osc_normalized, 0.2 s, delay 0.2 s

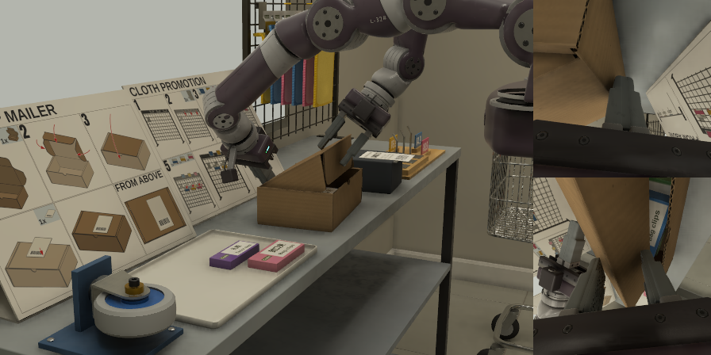R 452 -14 132, 48 42 -77, -83 -8 -55, 45. L 583 21 73, -8 -69 -72, 99 -13 2, 0. Base. Camera -54 1307 415, 43 -87 -23, -90 -44 0

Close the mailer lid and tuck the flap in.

[-0.040, 0.001, -0.045, -0.012, 0.207, 0.001, 0.08, 0.002, -0.002, -0.001, 0.000, 0.000, 0.000, 1.00, 0.000, 0.000, 0.000]
